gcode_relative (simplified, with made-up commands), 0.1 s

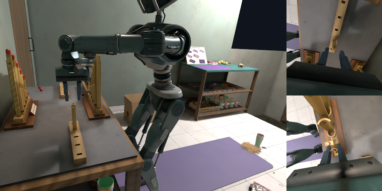R 398 -80 159, 0 34 -94, 100 0 0, 20. L 525 271 182, 0 0 -100, 100 1 0, 34. Base. Camera 563 1011 456, -40 -85 -33, -91 40 8

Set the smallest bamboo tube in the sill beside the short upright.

T1 G91 G1 X-0.1 Y0.2 Z-0.9 A0.0 B0.0 C0.0 S0.0
